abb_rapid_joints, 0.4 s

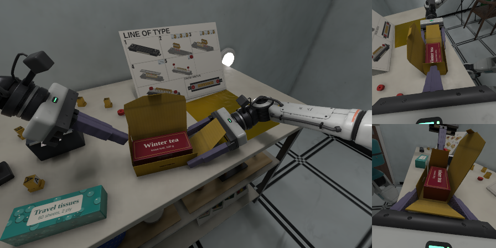R joints 84 32 -105 70 -14 64 -101, 481 2 16, -29 88 -37, 95 31 0, 100. L joints 122 71 -116 120 -58 51 -31, 435 161 108, 23 -64 -73, -94 -35 1, 0. Torso joints 270. Base. Camera 154 1 397, 76 1 -65, 1 -100 0
T_ROB_R: MoveAbsJ [84.0,31.9,-105.2,70.4,-14.5,64.1,-101.3], vmax, fine, tool0;
T_ROB_R: g_MoveTo 100.0;
T_ROB_L: MoveAbsJ [121.8,71.2,-115.6,119.7,-58.3,51.1,-31.0], vmax, fine, tool0;
T_ROB_L: g_MoveTo 0.0;
Set_torso [269.6];
Set_base [0.0,0.0,0.0];

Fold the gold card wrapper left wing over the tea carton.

T_ROB_R: g_MoveTo 99.8;
T_ROB_L: MoveAbsJ [114.0,64.3,-115.3,117.7,-58.8,42.5,-34.3], vmax, fine, tool0;
T_ROB_L: g_MoveTo 0.9;
Set_base [-0.1,0.0,0.0];
